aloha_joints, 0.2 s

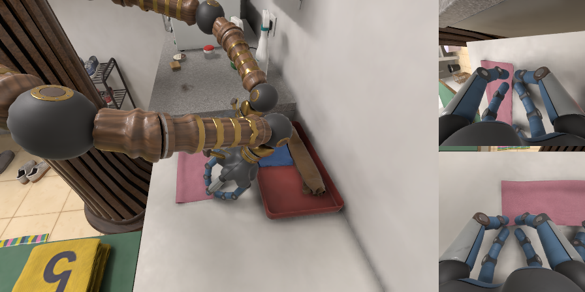R joints 14 80 -109 58 103 -102 -26, 676 -137 849, -52 -24 -82, 23 89 -40, 25, tips 0 -22 179, 22 0 179, 0 22 179, -22 0 179. L joints 20 74 -99 71 108 -95 -62, 608 35 851, -58 -8 -81, 30 91 -30, 24, tips 0 22 179, 22 0 179, 0 -22 179, -21 0 179. Torso joints 346. Base. Camera 834 -444 1419, -26 62 -74, 94 33 -5
[0.355, 1.289, -1.735, 1.235, 1.886, -1.650, -1.090, 0.13, 0.000, 0.022, 0.179, 0.022, 0.000, 0.179, 0.000, -0.022, 0.179, -0.021, 0.000, 0.179, 0.250, 1.400, -1.904, 1.009, 1.800, -1.772, -0.457, 0.13, 0.000, -0.022, 0.179, 0.022, 0.000, 0.179, 0.000, 0.022, 0.179, -0.022, 0.000, 0.179, 0.346, 0.000, 0.000, 0.000]

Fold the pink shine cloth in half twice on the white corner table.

[0.366, 1.298, -1.739, 1.266, 1.864, -1.631, -1.072, 0.12, 0.000, 0.022, 0.179, 0.023, 0.000, 0.179, 0.000, -0.022, 0.179, -0.022, 0.000, 0.179, 0.270, 1.407, -1.896, 1.047, 1.789, -1.744, -0.441, 0.13, 0.000, -0.022, 0.179, 0.023, 0.000, 0.179, 0.000, 0.023, 0.179, -0.023, 0.000, 0.179, 0.346, 0.000, 0.000, 0.000]
